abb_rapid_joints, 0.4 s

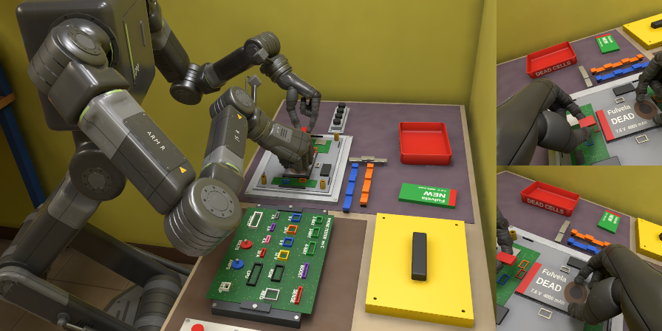R joints 47 31 -78 125 8 -87 106, 395 -20 34, 12 37 -92, 96 -27 1, 17, tips 9 22 125, 15 65 126, 7 43 74, -10 40 66, -21 39 60. L joints 15 26 -22 123 36 -76 34, 419 96 58, -6 -41 -91, -98 19 -2, 2, tips 16 -35 124, 16 -59 126, 7 -45 63, -10 -43 56, -22 -42 51. Torso joints 269. Base. Camera 362 -992 636, -7 85 -53, 99 2 -10
T_ROB_R: MoveAbsJ [46.9,31.0,-78.0,125.0,8.2,-87.1,106.5], vmax, fine, tool0;
T_ROB_R: g_MoveTo 16.9;
T_ROB_R: Set_thumb [8.8,22.3,125.1];
T_ROB_R: Set_index [15.4,65.0,125.7];
T_ROB_R: Set_middle [6.6,43.4,74.0];
T_ROB_R: Set_ring [-9.9,40.4,66.1];
T_ROB_R: Set_little [-21.0,38.7,59.8];
T_ROB_L: MoveAbsJ [15.5,26.4,-21.5,123.0,35.6,-75.9,34.0], vmax, fine, tool0;
T_ROB_L: g_MoveTo 1.6;
T_ROB_L: Set_thumb [15.6,-35.0,124.3];
T_ROB_L: Set_index [16.1,-58.5,125.5];
T_ROB_L: Set_middle [6.5,-44.7,62.6];
T_ROB_L: Set_ring [-10.2,-43.1,55.6];
T_ROB_L: Set_little [-22.0,-41.9,51.0];
Set_torso [269.2];
Set_base [0.0,0.0,0.0];

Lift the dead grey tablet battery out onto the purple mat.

T_ROB_R: MoveAbsJ [55.7,20.2,-78.7,119.7,18.4,-106.3,99.0], vmax, fine, tool0;
T_ROB_R: g_MoveTo 11.3;
T_ROB_R: Set_thumb [14.4,28.2,125.1];
T_ROB_R: Set_index [15.4,64.8,125.7];
T_ROB_R: Set_middle [6.5,43.4,74.1];
T_ROB_R: Set_ring [-9.9,40.4,65.4];
T_ROB_R: Set_little [-20.7,38.6,59.9];
T_ROB_L: MoveAbsJ [6.0,32.5,-9.3,130.6,33.2,-78.3,43.6], vmax, fine, tool0;
T_ROB_L: g_MoveTo 0.0;
T_ROB_L: Set_thumb [17.5,-44.8,121.6];
T_ROB_L: Set_index [17.7,-48.8,122.6];
T_ROB_L: Set_ring [-10.3,-43.3,55.4];
T_ROB_L: Set_little [-21.4,-41.2,51.2];
Set_torso [270.3];
Set_base [0.0,-0.1,0.0];
